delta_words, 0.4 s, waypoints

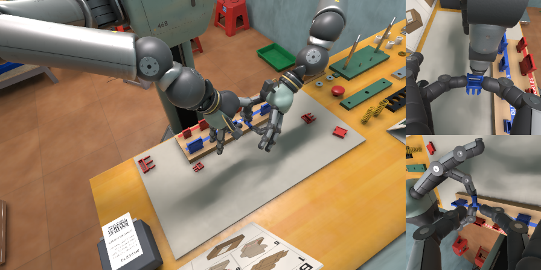R 51 474 384, 51 82 27, -72 58 -39, 18, tips 0 -19 145, 23 103 129, 0 17 147, -23 101 131. L 69 513 390, -70 58 -41, -49 1 87, 17, tips 0 20 128, 23 -77 145, 0 -15 130, -23 -78 145. Base. Camera 646, -10 80 59, 99 12 0

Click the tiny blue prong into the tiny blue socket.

R right 16 down 24 away 4 tipnear 1 ccw 1 tipleft 3 close 1t500500500i500500500m500499500r500502498 L right 1 down 1 tipaway 0 close 15t500496498i500499500m500509495r500500500 B500500500
